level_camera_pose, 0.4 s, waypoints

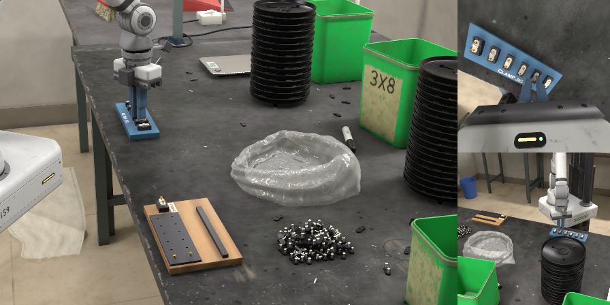R -193 579 1475, -1 100 0, 79 0 -61, 9. Camera 1385, 1 42 91, 100 -3 0
R452645619499600500579500439009

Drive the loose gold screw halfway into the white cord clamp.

R452645620500600499600500508010
